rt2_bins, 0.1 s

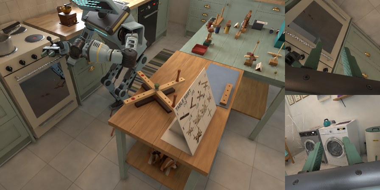R 622 -40 967, 71 69 16, 70 -72 0, 42. L 547 153 943, 15 -54 -83, 79 57 -23, 41. Base. Camera 973 1258 1661, -54 -52 -67, -71 70 3

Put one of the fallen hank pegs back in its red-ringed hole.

0 128 128 128 128 128 128 158 139 119 123 116 126 135 161 128 128 128
